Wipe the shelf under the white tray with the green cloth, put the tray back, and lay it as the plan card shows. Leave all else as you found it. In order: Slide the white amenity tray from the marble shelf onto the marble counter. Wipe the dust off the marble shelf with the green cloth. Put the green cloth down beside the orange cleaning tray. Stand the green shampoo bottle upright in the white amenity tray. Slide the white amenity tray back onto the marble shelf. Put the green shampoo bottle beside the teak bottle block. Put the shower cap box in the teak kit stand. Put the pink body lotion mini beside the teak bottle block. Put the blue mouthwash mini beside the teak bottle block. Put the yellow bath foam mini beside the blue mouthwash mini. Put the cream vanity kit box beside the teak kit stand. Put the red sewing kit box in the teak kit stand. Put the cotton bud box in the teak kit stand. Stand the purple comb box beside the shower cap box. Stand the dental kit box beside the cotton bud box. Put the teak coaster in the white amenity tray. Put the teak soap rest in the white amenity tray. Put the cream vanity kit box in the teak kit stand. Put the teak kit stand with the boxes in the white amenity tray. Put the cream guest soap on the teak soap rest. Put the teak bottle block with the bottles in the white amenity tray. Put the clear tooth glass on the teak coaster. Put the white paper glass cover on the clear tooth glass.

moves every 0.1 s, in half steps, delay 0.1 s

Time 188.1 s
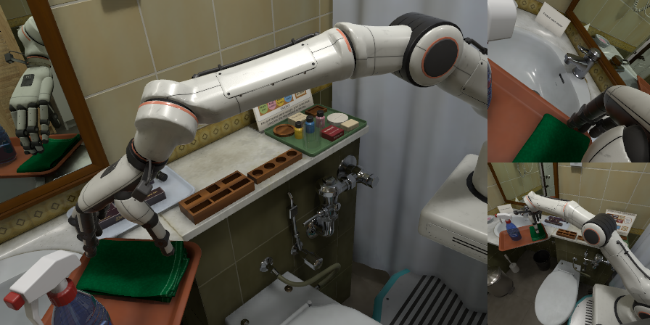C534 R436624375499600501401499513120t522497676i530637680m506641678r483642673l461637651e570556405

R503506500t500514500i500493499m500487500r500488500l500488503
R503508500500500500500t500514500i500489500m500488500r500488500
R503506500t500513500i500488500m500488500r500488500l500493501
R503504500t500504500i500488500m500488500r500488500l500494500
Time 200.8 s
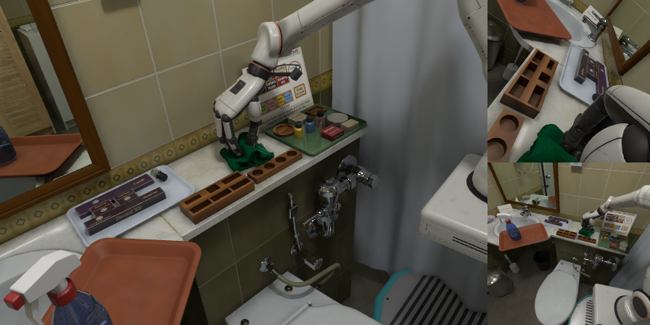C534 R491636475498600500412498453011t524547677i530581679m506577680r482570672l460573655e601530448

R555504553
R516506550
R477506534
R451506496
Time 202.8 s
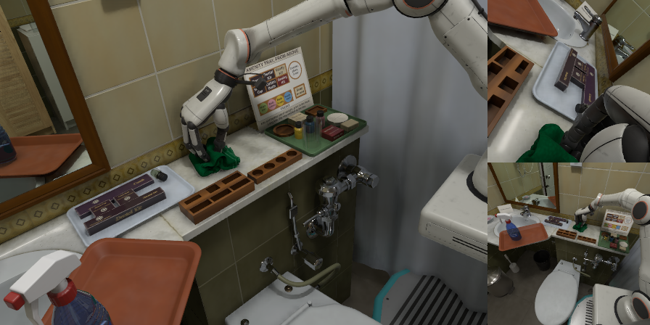C534 R470636475495600504412498452011t524547677i530581679m505577680r482570672l460573655e587540450

R574508555
R574508555
R574508555
R572508553
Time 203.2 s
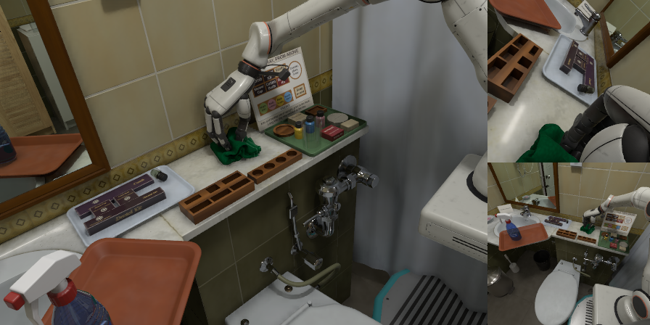C534 R483636485495600504412497452010t524547677i530581679m505577680r482570672l460573655e595535453

R561508550504500499500
R529508536510500505500
R503508524516500509500
R490508519521500511500
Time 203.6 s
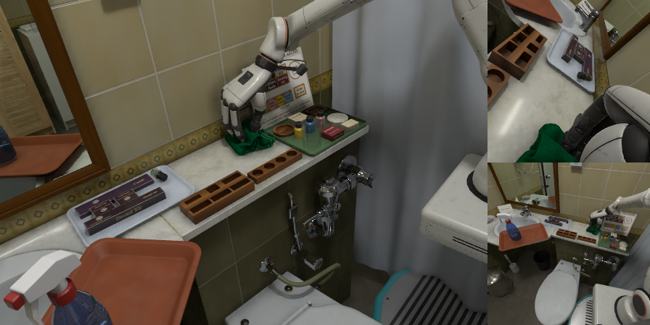C534 R489636493490599510412496452010t524547677i530581679m505577680r482570672l460573655e600533453

R481504509518500511500
R460504482i499478491
R440504457
R432506445
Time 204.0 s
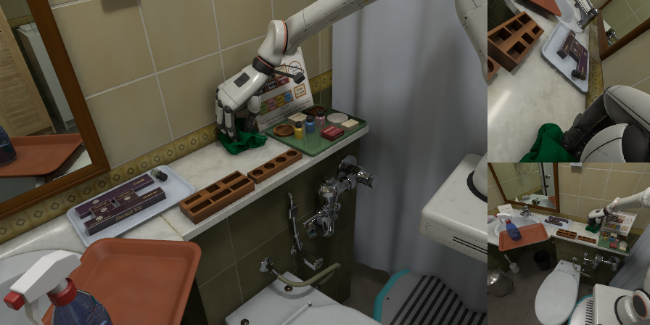C534 R480636490486597517412495452010t524547677i531580679m506577680r482570672l460573655e598533451

R432506445
R432506445
R434506444
R435504446
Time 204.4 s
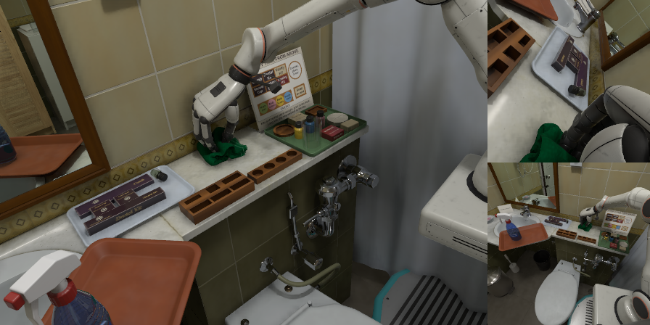C534 R466636479486597518412496452010t524547677i531580679m506577680r482570672l460573655e590538449

R432506445
R431506444
R443504452
R470506473
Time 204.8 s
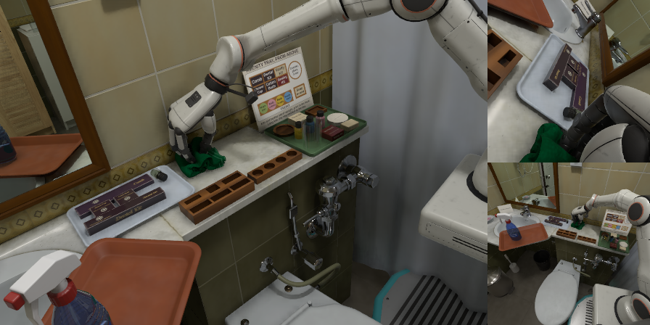C534 R452636468487598518412497452010t524547677i531580679m506577680r482570672l460573655e581544446

hold
hold
hold
R506486497
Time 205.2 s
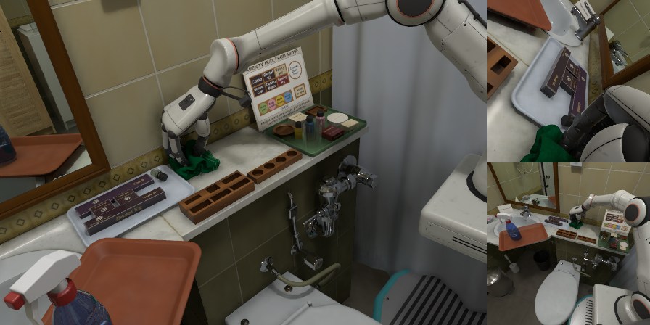C534 R451636467486597518412496452010t524547677i531580679m506577680r482570672l460573655e581544446

R509462498
R513440496
R513422494
R514408482
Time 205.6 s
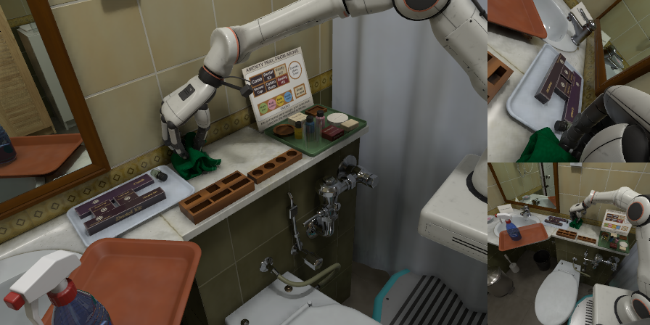C534 R453625466485597518412495452010t524547677i531580679m506577680r482570672l460573655e585540444

R510406467500502500500
R496428439497512497500
R483458413495520497500
R474484397492522497500
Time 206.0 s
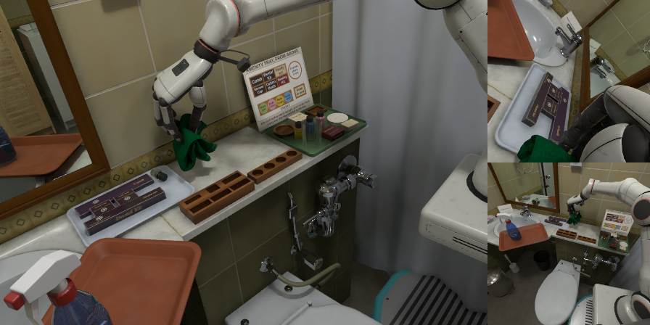C534 R452611453488598516409496460011t524547677i531580679m506577680r482570672l460573655e588536438

R473490392493522498500
R473496392493520498500
R473496395493520498500
R473498395492520500500
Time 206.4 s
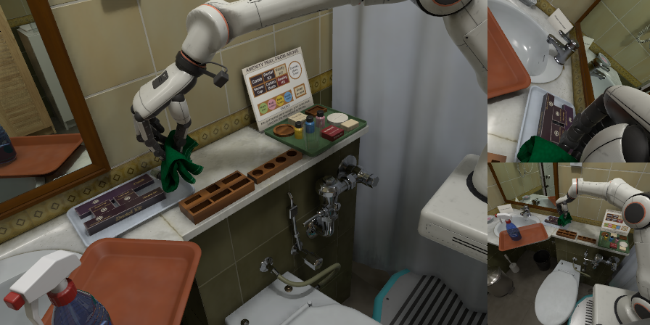C534 R446610430493599512403496475011t523547677i532580679m506577680r482570672l460573655e585538429

R475496394493520501500
R474496397494522500500
R473496395493522498500t503539485
R473498395493520498500
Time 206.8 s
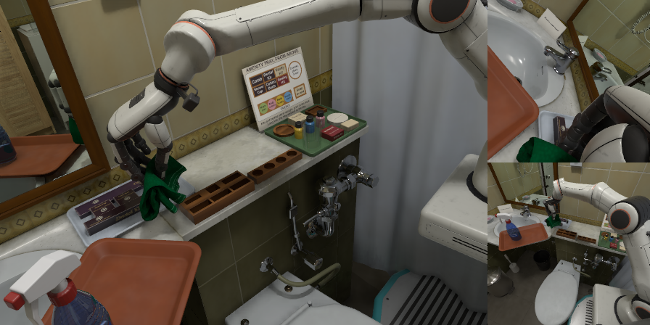C534 R440610407496600507400497492011t522547677i532580679m506577680r482570672l460573655e579543420

R475498394492520500500
R475502394492522500500m501484493
R474510399493522498500
R479540420494516500500
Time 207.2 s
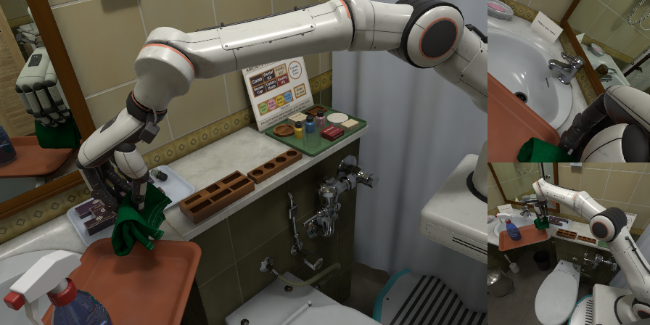C534 R434611383499600502400499509011t521547677i532580679m506578681r482570673l460573655e569556409

R486570443497510500500i497478492
R493582471
R499576490m501483492
R503560500499500501500t504540485
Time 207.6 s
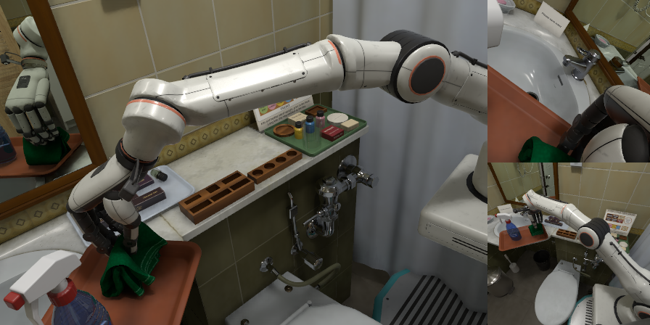C534 R432627375500600501401500513011t521546678i531579679m505577681r482570673l460573655e566563405

R504542502
R503522503
hold
hold
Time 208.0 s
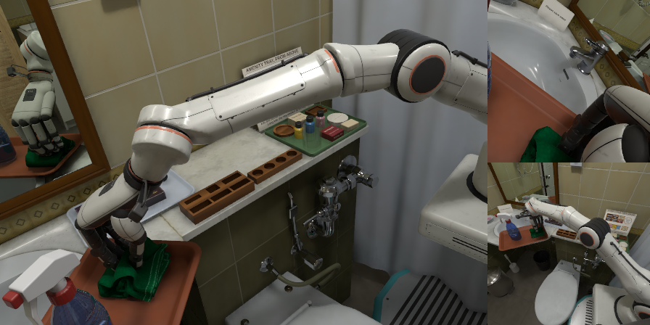C534 R432633375499600500401499513011t520546678i531578679m505577681r482570673l460573655e566563405

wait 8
Rt503528490i498490495m501494495r499509502l498508501
Rt501500498i499513500m500518500r499523502l497520502
Rt501477500i499527501m500535501r499537501l499536501
Rt500470500i499530499m501525498r501527499l501528500
Rt501472499i499522497m501515496r502513498
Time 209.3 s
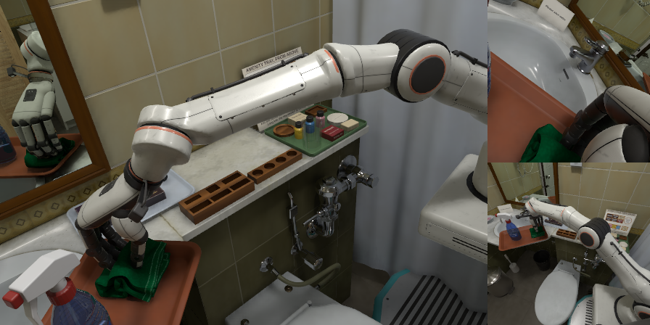C534 R432633375499600500401499513046t521534677i530599680m505603681r481601674l458603657e566563405

R503496500t500489499i500509498m500506497r501508499l502509498
Rt500500499i500501500
Rt500504501
hold
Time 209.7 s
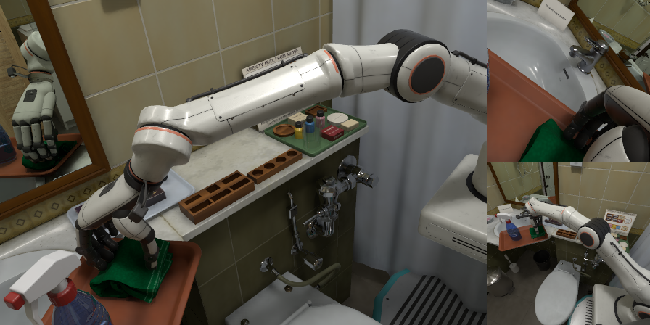C534 R432633375499600500401499513074t521518676i530613678m505612677r482612673l460615655e566563405

hold
Rt500501500
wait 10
R503496503
R503490503499502499500
R501482501
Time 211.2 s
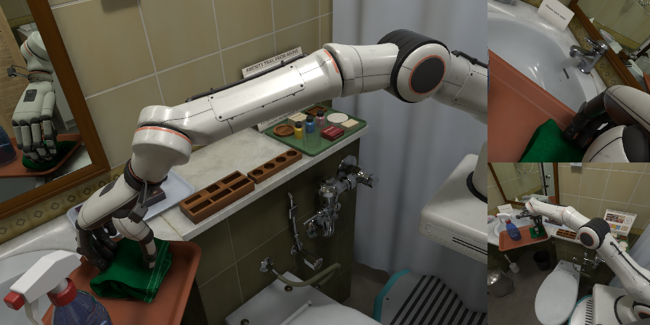C534 R432633376500600500401500514071t521521677i530612678m505613677r482613673l461616655e566563405

R503478500
R503474500
R503450500
R503426500
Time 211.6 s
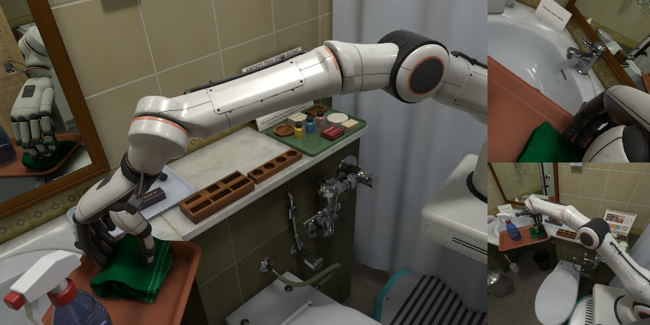C534 R432628376500600500401500514071t521521677i530612678m505613677r482613673l461616655e566563405

R503440500
hold
hold
hold
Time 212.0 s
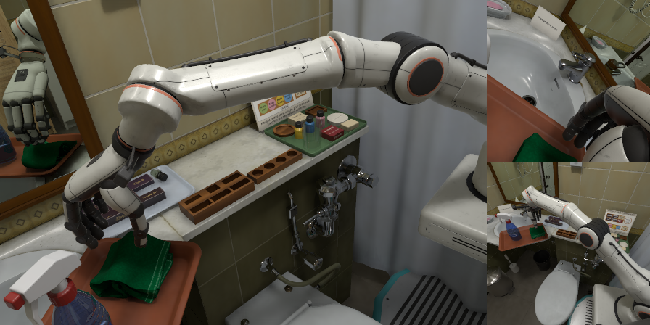C534 R432619375500600500401500514071t521521677i530612678m505613677r482613673l461616655e565564405

R504496502
Rt500497500i499505501m500495499r500499499
Rt500486501i497516502m501473485r500484495l501492500
Rt500476501i494523501m502453458r502456471l505467491
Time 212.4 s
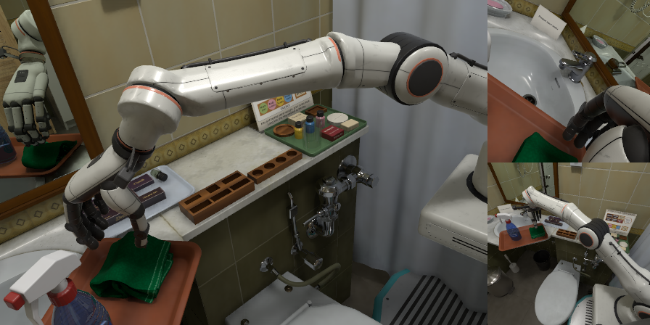C534 R432619376500600500401500514072t521519677i529616679m505609676r482611672l461616655e565564405

Rt500473499i493528497m503459445r503450443l509443465
Rt500478497i495519496m502480450r503468432l508452438
Rm501496472r501491456l503477447
Rr501499482l500500472
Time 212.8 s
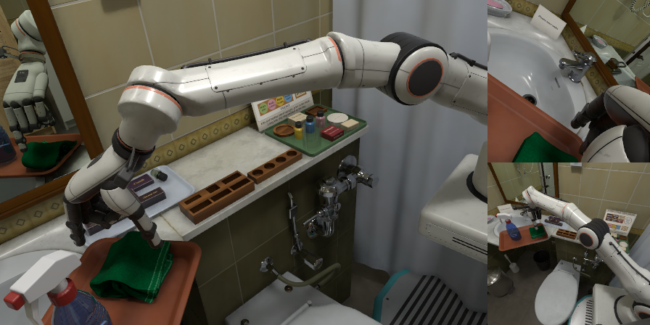C534 R432619376500600500401500514097t521486676i522646677m509561609r486557598l470553595e565564405

Rm500500496r500500497l501501494
Rr500500498l501500497
Rm500500499l501500497
Rl500501496
hold
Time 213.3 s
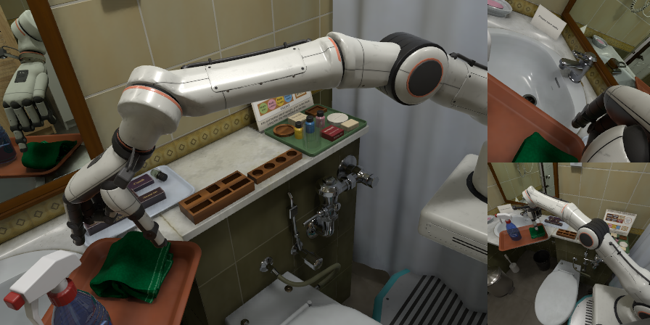C534 R432619376500600500401500514098t521484675i521645677m509561605r486557594l470555587e565564405

hold
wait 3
R503500519503496500500t500507502i500497501
R504502540504494499500t500513502i500492501
R505504560506488497500t500515501i500489500
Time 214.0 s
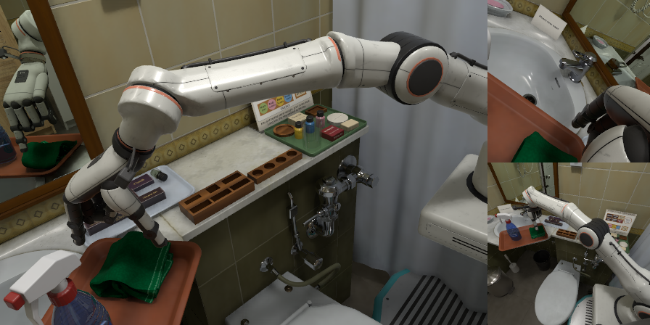C534 R432620378500600501401500512093t521488676i521643678m509562605r486557594l470555585e566562407

R506504573509482495500t500510500i500490500
R507504580512476495500t500508499i500490499
R507502583513470496500t500510500i500488500
R509500578513468499500t500511500i500489500
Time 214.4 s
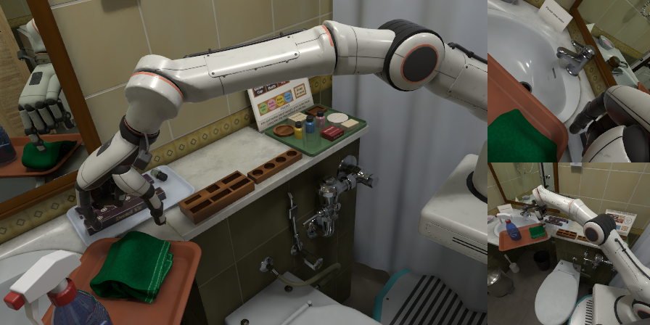C534 R433621395503600509400503497069t522504677i522627678m509562605r486557594l470555585e566559414

R510502574513468499500t500511500i500488500
R509502570514468501500t500510500i500488500
R508502566514468501500t500509500i500488500
R509502564513470502500t500510500i500488500
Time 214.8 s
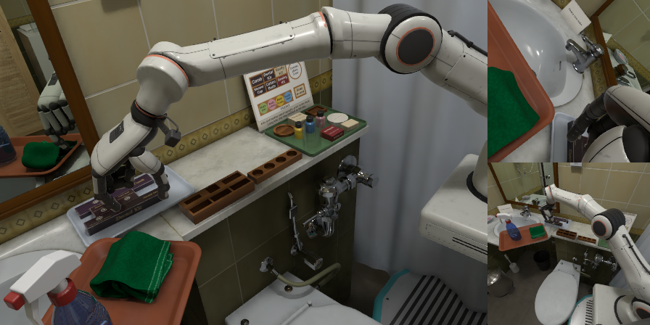C534 R434622411499598520404505472048t522518677i522611678m509562605r486557594l470555585e568555421

R509502564514470504500t500509500i500488500
R509504564515470505500t500510500i500489500
R509502561515470505500t500510500i500495500
R511506560515470505500t500506500
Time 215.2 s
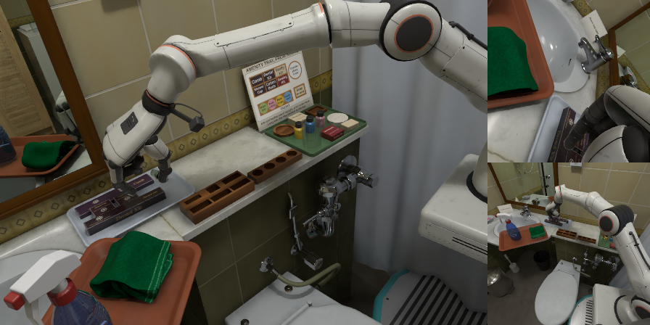C534 R434623426490595530413506451029t521530677i522597678m509561605r486557594l470555585e571551427

R510506559517470507500t500507498i500490498m500500499r500500499l501500499
R511508560517470507500t500501500i499497500m500501500r500500501l501500500
R511508557517470507500t500502500i500498500r500500501
R510510556519472507500t501513497i502490497m500500498r500500498l500500498
